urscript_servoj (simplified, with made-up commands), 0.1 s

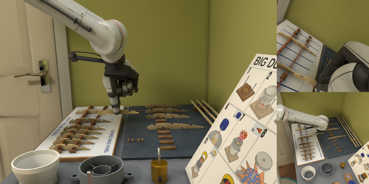R joints -7 17 106 37 60 -116, 588 224 65, 3 10 -99, 27 96 11, 0, tips 21 55 177, 23 76 178, 9 63 91, -14 58 81, -31 59 73. Torso joints 442. Base. Camera 535 -631 288, 15 97 -19, 99 -16 -3
servoj([-0.1241, 0.2985, 1.8471, 0.6531, 1.0530, -2.0262])
rq_move(255)
set_thumb([0.021, 0.055, 0.177])
set_index([0.023, 0.076, 0.178])
set_middle([0.009, 0.063, 0.091])
set_ring([-0.014, 0.058, 0.081])
set_little([-0.031, 0.059, 0.073])
set_torso([0.442])
set_base([0.000, 0.000, 0.0000])

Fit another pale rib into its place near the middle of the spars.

servoj([-0.1414, 0.1817, 2.0042, 0.6790, 1.0255, -2.0363])
rq_move(254)
set_thumb([0.022, 0.062, 0.174])
set_index([0.024, 0.069, 0.176])
set_middle([0.009, 0.064, 0.089])
set_ring([-0.014, 0.060, 0.080])
set_little([-0.030, 0.059, 0.073])
